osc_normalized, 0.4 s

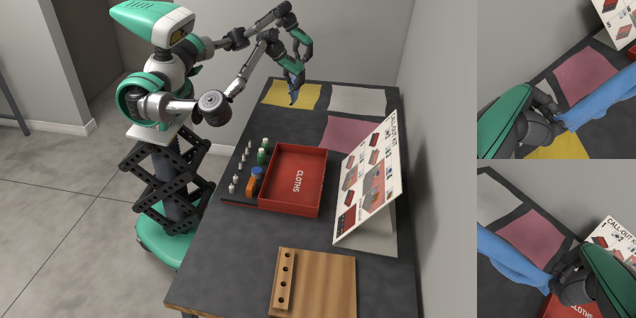R 544 58 268, -7 8 -99, 100 7 -6, 0, tips 17 44 122, 21 58 126, 4 55 124, -12 51 121, -27 53 109. L 545 281 267, -7 -8 -99, -99 10 6, 0, tips 16 -44 123, 22 -59 126, 4 -56 124, -13 -52 122, -28 -54 109. Base. Camera 722 -1254 975, -23 74 -63, 96 26 -5

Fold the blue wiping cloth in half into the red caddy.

[-0.084, 0.050, -0.114, -0.027, 0.355, 0.003, 1.00, 0.000, 0.000, 0.000, 0.000, 0.000, 0.000, 0.000, 0.000, 0.000, 0.000, 0.000, 0.000, 0.000, 0.000, 0.000, -0.080, -0.051, -0.110, 0.040, 0.359, -0.005, 1.00, 0.000, 0.000, 0.000, 0.000, 0.000, 0.000, 0.000, 0.000, 0.000, 0.000, 0.000, 0.000, 0.000, 0.000, 0.000, 0.000, 0.000, 0.000]
